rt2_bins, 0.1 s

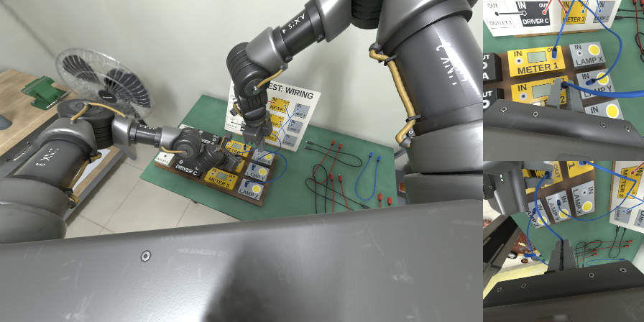R 438 -107 250, -14 -23 -96, 86 -51 0, 3. L 481 -18 113, 41 -48 -78, -76 -65 0, 12. Base. Camera 119 -4 733, 48 -5 -87, -9 -100 0

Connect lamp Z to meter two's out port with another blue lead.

0 127 126 124 129 128 132 255 127 128 126 128 128 128 255 128 128 128
